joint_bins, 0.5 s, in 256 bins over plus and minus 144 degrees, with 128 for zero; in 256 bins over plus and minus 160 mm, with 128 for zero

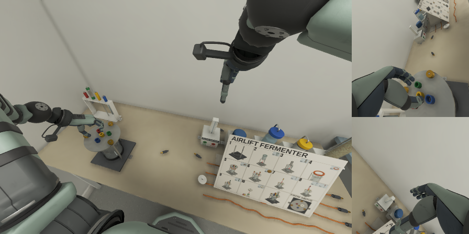R joints 158 8 69 88 75 -31 -12, 456 -22 512, 0 0 -100, 100 0 0, 81, tips 13 -10 103, 18 89 104, 3 90 105, -11 90 102. L joints 156 31 -62 106 -55 -31 -72, 355 470 253, 1 1 -100, -80 61 0, 37, tips 13 -14 104, 20 -64 105, 5 -64 105, -8 -33 56. Torso joints 745. Base. Camera 129 25 718, 66 19 -73, 28 -96 0

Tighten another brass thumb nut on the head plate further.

128 128 128 128 128 128 128 255 128 128 128 128 128 128 128 128 128 128 128 128 126 120 126 138 140 153 160 119 128 128 128 128 128 128 128 128 128 128 128 128 128 128 128 128
